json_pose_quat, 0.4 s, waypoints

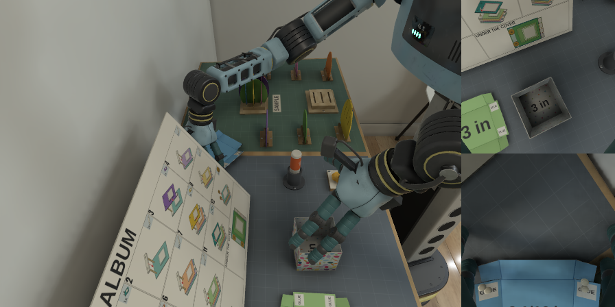R 620 -107 14, 22 15 -96, 57 -82 0, 112, tips 19 -71 128, 19 71 129, -19 71 129, -19 -71 128. L 438 200 173, 44 -37 -82, -65 -76 0, 112, tips 19 94 113, 19 -93 114, -19 -93 114, -19 93 114. Base. Camera 612 460 600, -10 -70 -71, -97 22 -8
{"right": {"position": [0.620, -0.107, 0.014], "rotation": [0.040, -0.945, -0.298, -0.127], "gripper": 0.112, "thumb": [0.019, -0.071, 0.128], "index": [0.019, 0.071, 0.129], "middle": [-0.019, 0.071, 0.129], "ring": [-0.019, -0.071, 0.128]}, "left": {"position": [0.438, 0.200, 0.173], "rotation": [0.102, 0.894, -0.331, 0.283], "gripper": 0.112, "thumb": [0.019, 0.094, 0.113], "index": [0.019, -0.093, 0.114], "middle": [-0.019, -0.093, 0.114], "ring": [-0.019, 0.093, 0.114]}, "base": [0.000, 0.000, 0.000]}

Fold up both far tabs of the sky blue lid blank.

{"right": {"position": [0.618, -0.109, 0.013], "rotation": [0.041, -0.945, -0.298, -0.126], "gripper": 0.106, "thumb": [0.019, -0.059, 0.130], "index": [0.019, 0.058, 0.131], "middle": [-0.019, 0.060, 0.131], "ring": [-0.019, -0.060, 0.131]}, "left": {"position": [0.439, 0.200, 0.173], "index": [0.019, -0.094, 0.113], "middle": [-0.019, -0.094, 0.113], "ring": [-0.019, 0.094, 0.113]}}
